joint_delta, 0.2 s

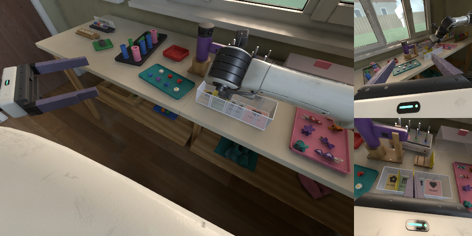R joints 85 5 -88 92 -140 94 91, 576 29 81, 70 -8 -71, -11 -99 1, 2. L joints -26 24 67 124 119 -78 124, 339 391 179, 81 -59 -7, -59 -80 -6, 128. Torso joints 210. Base. Head 25 52. Camera 138 32 423, 56 27 -78, 43 -90 0

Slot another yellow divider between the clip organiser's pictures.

R483501485497483487510498 B500500500
